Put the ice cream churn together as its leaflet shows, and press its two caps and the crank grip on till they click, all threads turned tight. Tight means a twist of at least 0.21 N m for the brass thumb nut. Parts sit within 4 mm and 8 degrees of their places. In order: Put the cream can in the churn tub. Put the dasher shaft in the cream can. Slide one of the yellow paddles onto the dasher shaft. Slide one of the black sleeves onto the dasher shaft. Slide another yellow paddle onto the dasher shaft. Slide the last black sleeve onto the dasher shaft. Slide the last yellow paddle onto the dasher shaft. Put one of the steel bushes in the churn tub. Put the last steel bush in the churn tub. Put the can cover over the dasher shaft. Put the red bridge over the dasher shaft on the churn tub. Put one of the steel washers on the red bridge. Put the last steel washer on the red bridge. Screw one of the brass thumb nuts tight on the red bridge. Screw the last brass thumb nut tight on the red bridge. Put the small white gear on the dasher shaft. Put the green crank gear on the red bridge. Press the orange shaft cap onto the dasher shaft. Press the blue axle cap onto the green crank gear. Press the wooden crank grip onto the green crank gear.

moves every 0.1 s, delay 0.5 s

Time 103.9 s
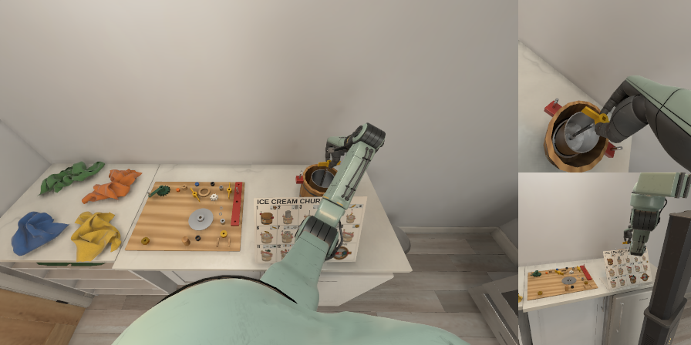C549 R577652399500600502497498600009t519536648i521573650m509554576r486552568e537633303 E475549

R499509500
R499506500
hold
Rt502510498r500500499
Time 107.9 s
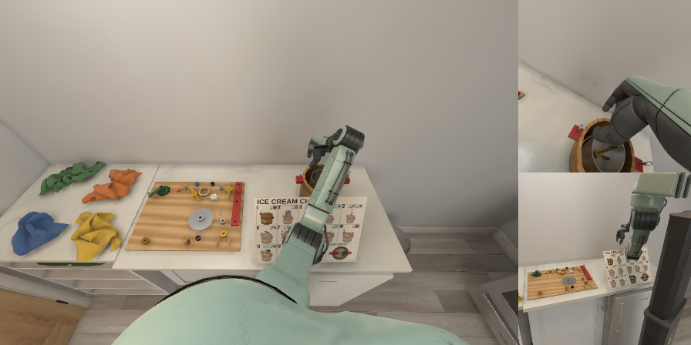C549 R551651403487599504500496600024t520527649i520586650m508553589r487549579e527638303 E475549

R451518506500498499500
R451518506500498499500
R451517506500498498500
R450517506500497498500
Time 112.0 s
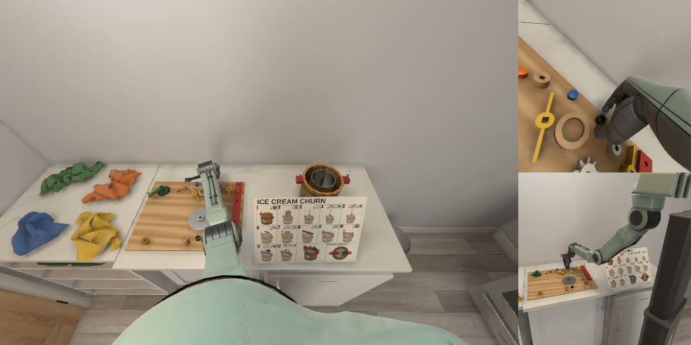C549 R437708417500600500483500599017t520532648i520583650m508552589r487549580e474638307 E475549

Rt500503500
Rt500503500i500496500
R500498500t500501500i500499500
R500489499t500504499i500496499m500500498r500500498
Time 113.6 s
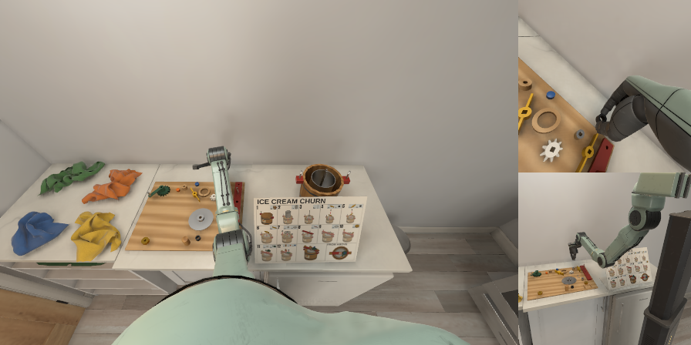C549 R457683414500600501483499599005t519539648i521574649m508553580r487549572e484645302 E475549

R550484494
R550484494
R549484494
R549483494
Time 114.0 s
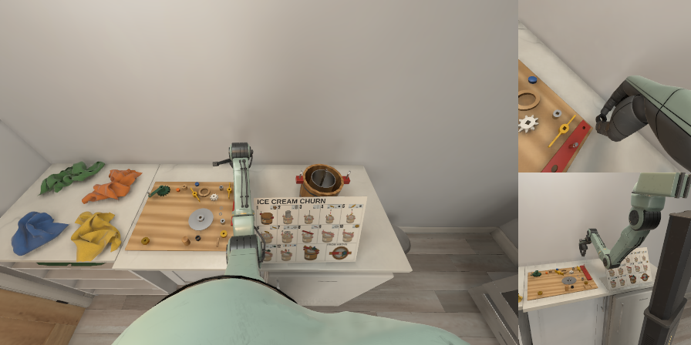C549 R479676411500600501483499598006t519539648i521574649m508553577r487550568e494646301 E475549

R550483494
R549484494
R549484494
R549484494
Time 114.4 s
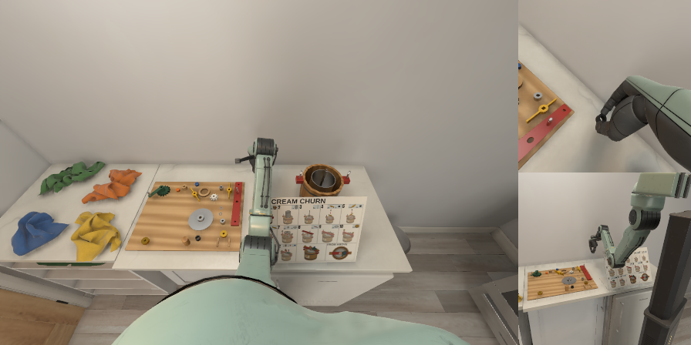C549 R501669409500600500483499598006t519539648i521574649m508554576r487551568e503646301 E475549

R549483494
R549484494
R549483494
R549483494
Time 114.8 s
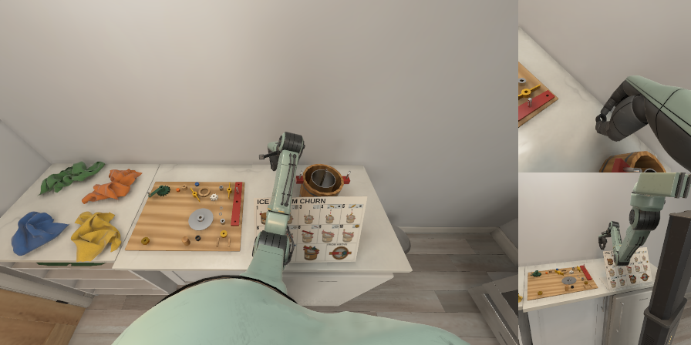C549 R522662406500600500483500598006t519539648i521574649m508554576r487551568e514643303 E475549

R549483493
R549484493
R548485494
R540493495
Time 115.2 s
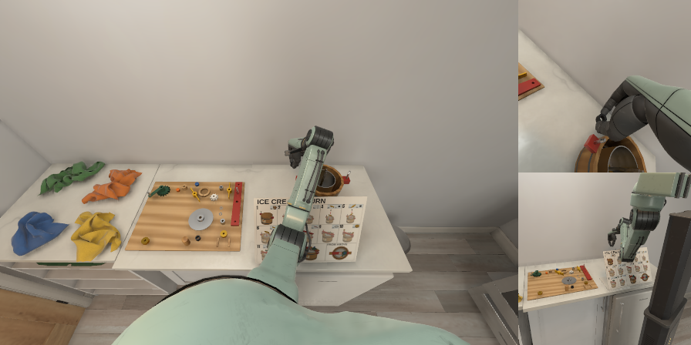C549 R544655403500600500483500598006t519539648i521574649m508554576r487551568e525637305 E475549

R530502496
R516510498
R504512500
R499509500
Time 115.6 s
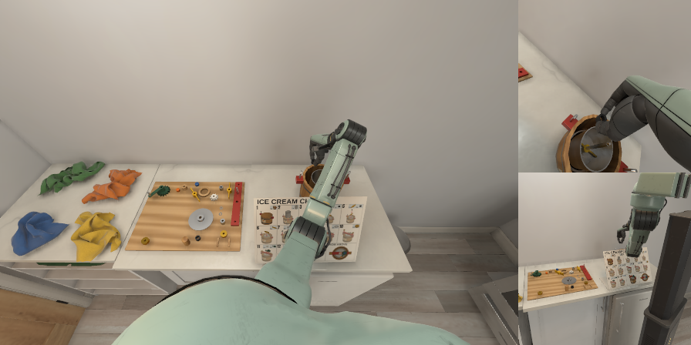C549 R566648401500600500483500598006t519539648i521574649m508554576r487551568e538629307 E475549

R499502500
hold
hold
hold
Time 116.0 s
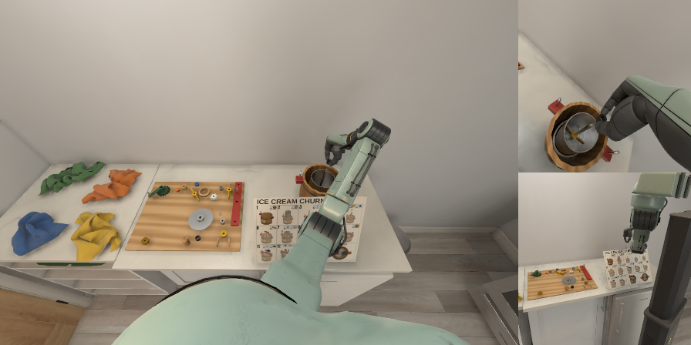C549 R577649399500600500483500598006t519539648i521574649m508554576r487551568e541627306 E475549

hold
hold
hold
R499506499500500499500
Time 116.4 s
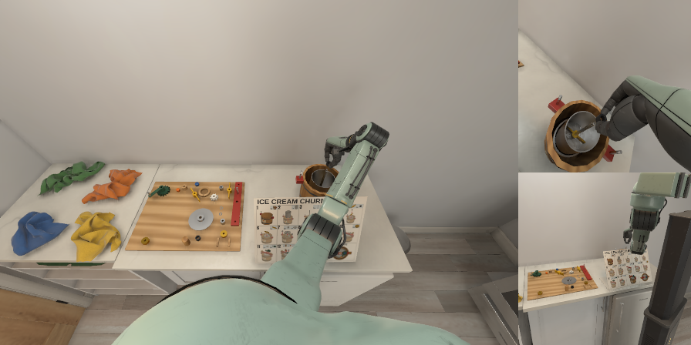C549 R577651399500600500483500598006t519539648i521574649m508554576r487551568e541627306 E475549

R499513499
R499515499
R499514499
R500513500
R500513500
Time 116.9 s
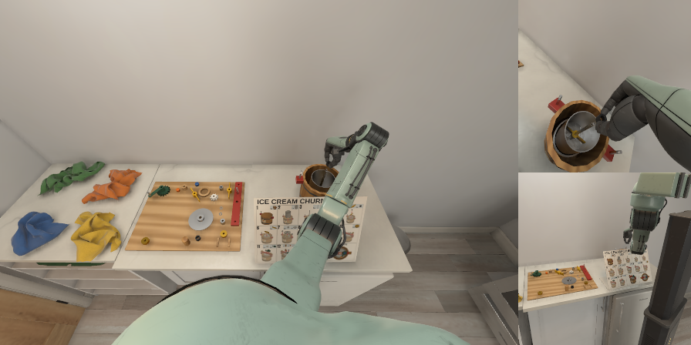C549 R577652399501600500483500599006t519539648i521574649m508554576r487551568e541628306 E475549

R500515500499500501500
R501518500499500504500
R502521500499500506500
R502524500499500507500
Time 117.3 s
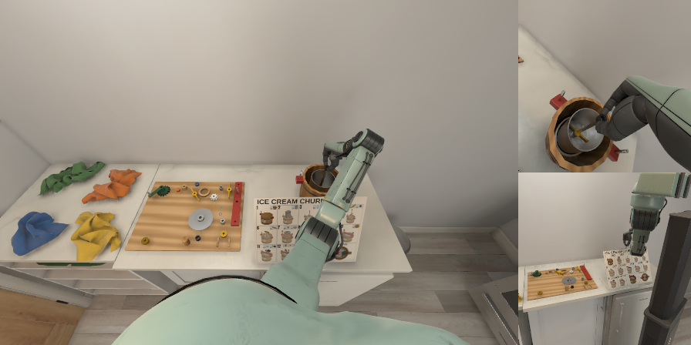C549 R576658399501600500483500599006t519539648i521574649m508554576r487551568e540630304 E475549

R501524500499500507500
R501523500499501506500
R501520500500501505500
R501517500500500503500
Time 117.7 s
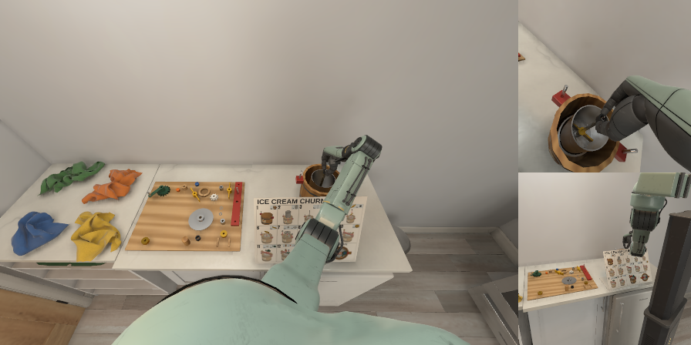C549 R577666399496600498483501598006t519539648i521574649m508554576r487551568e541630304 E475549

R500513499
R500510500
R499506500
hold
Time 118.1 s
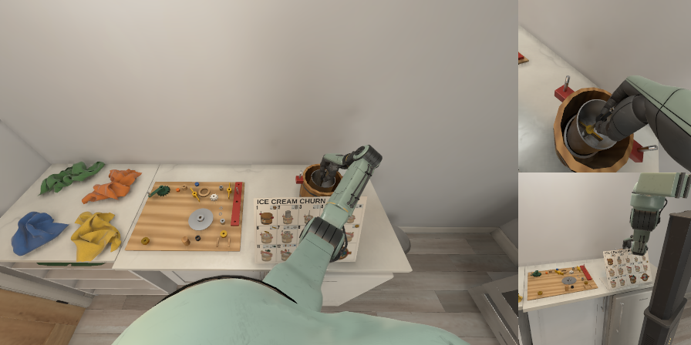C549 R577676399486599497483501599006t519539648i521574649m508554576r487551568e543628304 E475549

hold
hold
R500499500500500501500t501505499i500496499
Rt501500500i500499500
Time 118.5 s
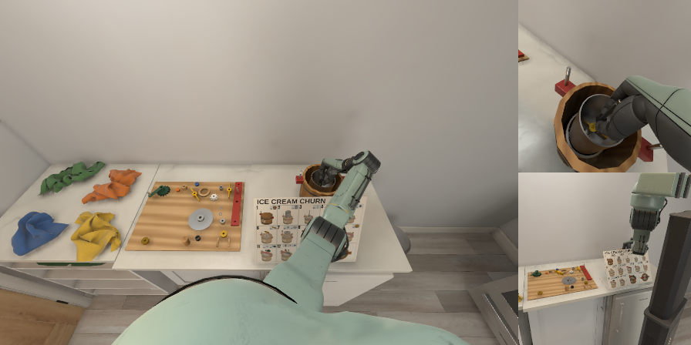C549 R577681399485599496483501599006t519539648i521574649m508554576r487551568e543628304 E475549

Rt500499500i500501500
R500497500
R500487500t500499500i500501500
R499475500i500501500
R495461500500501499500t500495500i499505500m500500501r500500501
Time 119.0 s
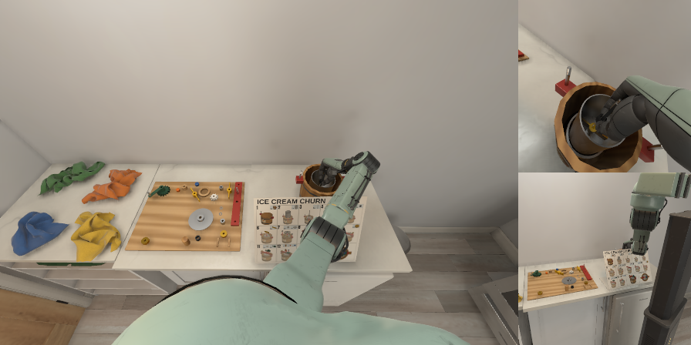C549 R577681399484599496483501599006t519539648i521574650m508554576r487551568e544628304 E475549

R488454500500502499500t500492500i499507500m500499506r500498506
R475459500500505499500m500499505r500499506
R463470501500507499500m500499509r500499507
R453485502499509498500r500499506
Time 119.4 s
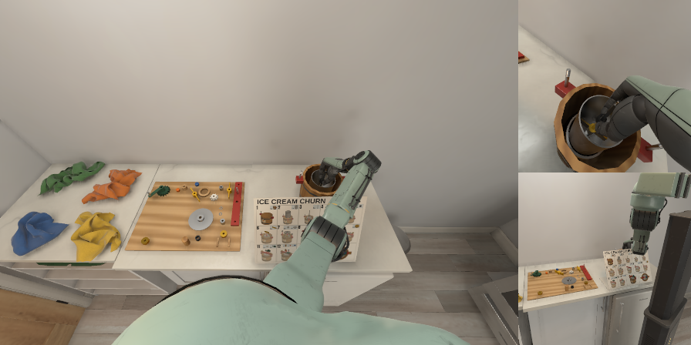C549 R577677399484599496483501599009t519537649i521576650m508554576r487551568e544628304 E475549

R447498503499510498500m500500506r500499505
R445507502500511498500
R445510502500511498500m500501502
R446511502499511498500
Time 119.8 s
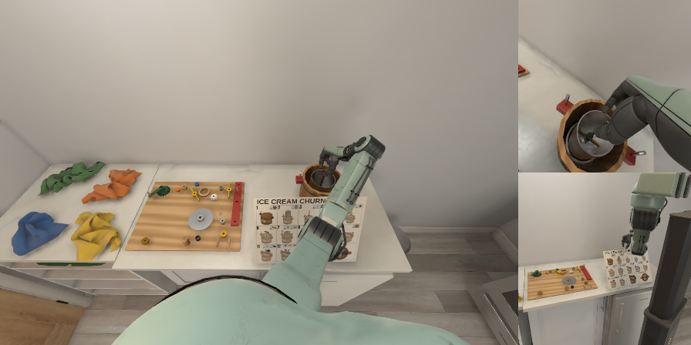C549 R569659399486599498489500599019t519530649i520583650m508552581r487549573e537632304 E475549

R446511503499510497500
R446511503500510497500
R445511503500511498500
R446511502499511498500
